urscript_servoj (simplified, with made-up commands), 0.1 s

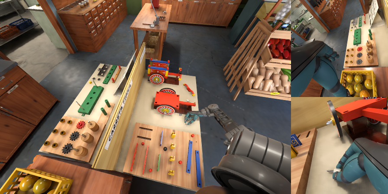R joints -23 37 30 45 110 -85 -64, 190 -543 863, -3 77 -64, 100 4 0, 2, tips 16 34 125, 16 59 126, 6 44 74, -10 41 66. L joints 39 76 5 113 97 -98 2, 420 401 1453, 0 0 -100, -88 47 0, 96, tips 15 12 123, 21 -106 124, 4 -106 125, -13 -107 122. Torso joints 639. Base. Head -48 55. Camera 209 -54 1713, 39 -43 -81, -74 -67 0
right: servoj([-0.3972, 0.6411, 0.5165, 0.7864, 1.9276, -1.4810, -1.1217])
right: rq_move(249)
right: set_thumb([0.016, 0.034, 0.125])
right: set_index([0.016, 0.059, 0.126])
right: set_middle([0.006, 0.044, 0.074])
right: set_ring([-0.010, 0.041, 0.066])
left: servoj([0.6881, 1.3307, 0.0843, 1.9727, 1.6930, -1.7171, 0.0357])
left: rq_move(0)
left: set_thumb([0.015, 0.012, 0.123])
left: set_index([0.021, -0.106, 0.124])
left: set_middle([0.004, -0.106, 0.125])
left: set_ring([-0.013, -0.107, 0.122])
set_torso([0.639])
set_base([0.000, 0.000, 0.0000])
set_head([-0.8303, 0.9524])

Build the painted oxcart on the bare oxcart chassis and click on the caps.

right: servoj([-0.3968, 0.6403, 0.5163, 0.7865, 1.9275, -1.4806, -1.1225])
right: rq_move(255)
right: set_thumb([0.016, 0.042, 0.122])
right: set_index([0.017, 0.052, 0.123])
right: set_middle([0.006, 0.043, 0.071])
right: set_ring([-0.010, 0.041, 0.063])
left: servoj([0.6893, 1.3309, 0.0833, 1.9722, 1.6931, -1.7172, 0.0355])
set_base([0.000, 0.000, -0.0004])
